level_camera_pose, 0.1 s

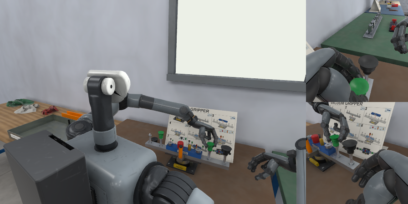R 410 486 550, -61 79 7, 11 -1 99, 33, tips 16 22 123, 26 71 125, 6 71 124, -13 40 66. L 290 479 744, 11 80 -59, -99 2 -15, 25, tips 17 -25 123, 25 -68 125, 6 -65 124, -14 -43 56. Base. Camera 648, 0 31 95, 100 1 0
R603621388439579507511499599033t500500500i500500500m500500500r500500500 L572620436511580441401502485025t500500500i500500500m500500500r500500500 B500500500

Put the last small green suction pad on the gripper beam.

R602621388439579507511499599033 L572620436511580441401502485027t500501500i500498500m500498500
